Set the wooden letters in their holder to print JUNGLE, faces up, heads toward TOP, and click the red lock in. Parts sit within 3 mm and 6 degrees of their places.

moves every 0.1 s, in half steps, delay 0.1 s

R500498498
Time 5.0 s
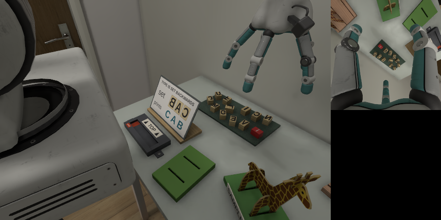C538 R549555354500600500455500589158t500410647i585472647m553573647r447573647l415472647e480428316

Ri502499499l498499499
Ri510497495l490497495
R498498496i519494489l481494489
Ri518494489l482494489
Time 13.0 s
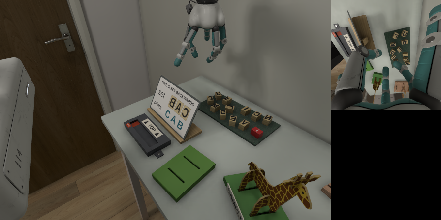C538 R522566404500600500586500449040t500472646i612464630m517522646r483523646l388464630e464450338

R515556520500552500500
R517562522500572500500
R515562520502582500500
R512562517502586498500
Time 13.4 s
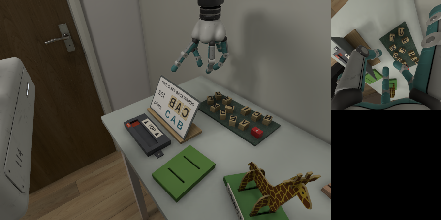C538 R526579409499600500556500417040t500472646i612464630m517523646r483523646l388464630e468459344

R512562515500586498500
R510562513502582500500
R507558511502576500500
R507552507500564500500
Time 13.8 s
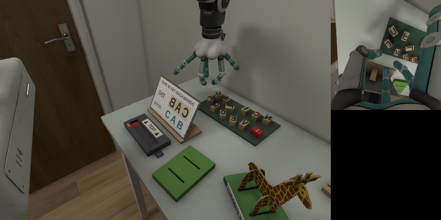C538 R528593412499600500496500400040t500472646i612464630m517523646r483523646l388464630e473470349

R504546503500550498500
R502538500502532498500
R500528500502514500500
R500518498
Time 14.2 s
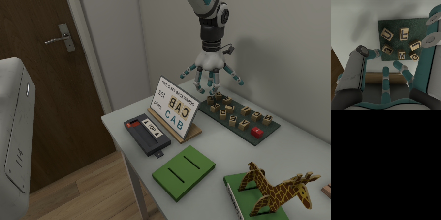C538 R529603414500600500464500407040t500472646i612464630m517523646r483523646l388464630e475478352

hold
R500500496
hold
hold
hold
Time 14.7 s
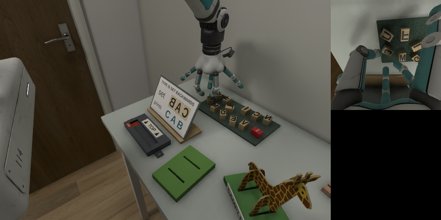C538 R529605414500600500464500407040t500472646i612464630m517522646r483523646l388464630e475480352

R498506500
R498516500
R500524498
R500526498
R500524496
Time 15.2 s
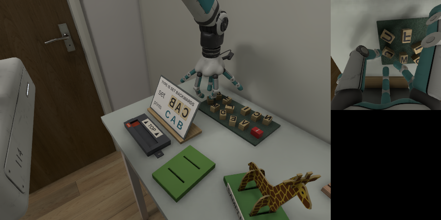C538 R529608414500600500464500407040t500472646i612464630m517522646r483523646l388464630e476483353

R500516498
R500510496
R498506498
hold
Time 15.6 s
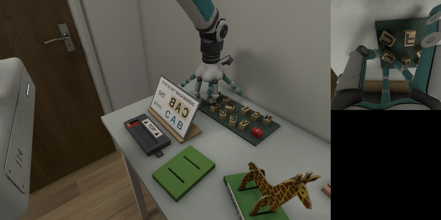C538 R529613414500600500464500407040t500472646i612464630m517522646r483523646l388464630e477486354

hold
Rt500501500m499500500r501499500
Rt500504500m497497500r503496500
hold
Rt500504500m498497500r503496500
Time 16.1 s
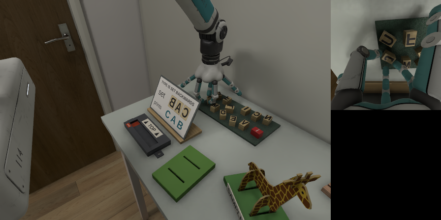C538 R529613414500600500464500407036t500474646i612464630m515521646r485521647l388464630e477487354

Rt500504500m498496500r503496500
Rt500501500m500499500r500499500
R500498496t500503499i497501502m498497499r502497499l503501502
Ri494502505l506502505
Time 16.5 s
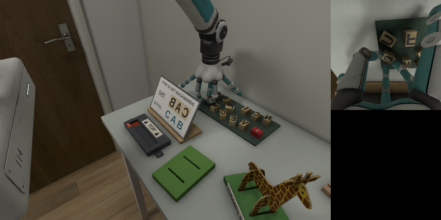C538 R529613414500600500464500407030t500477647i612464630m514519647r487517647l388464630e477487354

R500496496t500504499
R500490498i496501504m498497499l504501504
R500482498i495501504l505501504
R498472498i494502504m498496498r501499499l506502504
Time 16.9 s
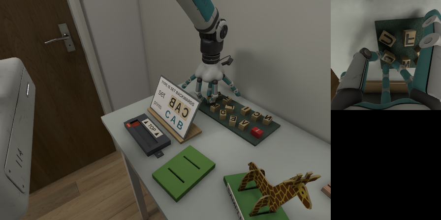C538 R529612414500600500464500407027t500478646i607465634m513519647r488516646l393465634e477486354

R498464498m498495498l504501503
R498468496i496501503l504501503
R500476496
R500486496
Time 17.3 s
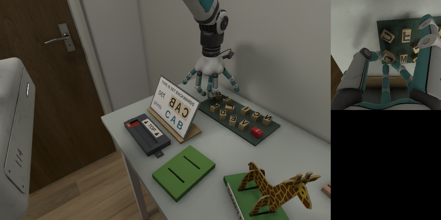C538 R529606414500600500464500407026t500478647i601467638m513519646r489515645l399467638e476482353

R500490498
hold
hold
hold
R500488498
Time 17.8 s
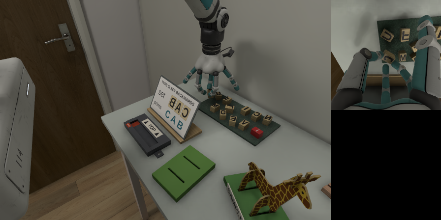C538 R529605414500600500464500407026t500478647i600467640m513519646r489515645l400467640e475480352

R498472496500498500500
R491442489500492500500
R483416480498480500500
R472404467498458502500
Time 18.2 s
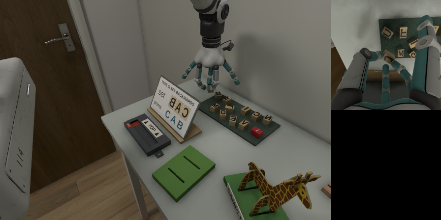C538 R528596413500600500468500405026t500478647i600467640m513519646r489515645l400467640e474475351

R458412453497440506500
R449426444497430506500
R444442437497424506500
R437456429497424508500
